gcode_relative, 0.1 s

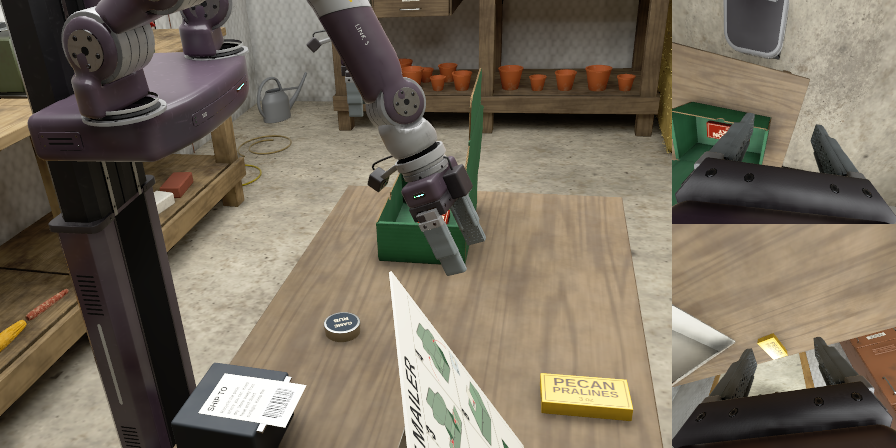R 589 -269 170, 41 -10 -91, 24 97 0, 80. L 339 257 217, 0 0 -100, 0 100 0, 80. Base. Camera 643 -1109 640, -24 86 -45, 97 23 -8

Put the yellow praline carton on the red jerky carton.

T1 G91 G1 X5.2 Y-4.4 Z0.7 A-0.1 B-0.5 C1.1 S80.3
